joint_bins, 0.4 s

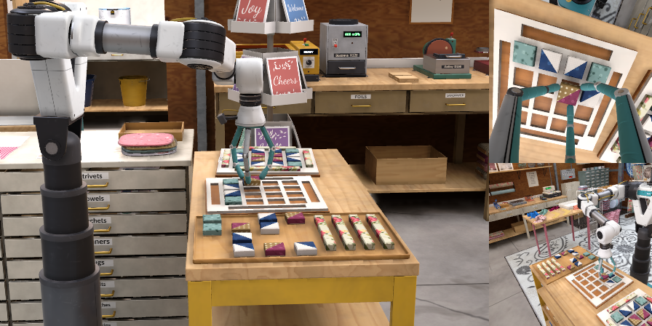R joints 89 5 -108 98 85 -73 10, 491 136 51, 0 0 -100, 11 99 0, 49, tips 0 -31 199, 27 15 199, -27 15 199. Torso joints 405. Base. Camera 659 -1818 605, -9 96 -25, 100 9 -1

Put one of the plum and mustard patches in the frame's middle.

126 128 127 127 126 129 128 50 128 128 128 128 128 128 128 128 128 128 128 128 128
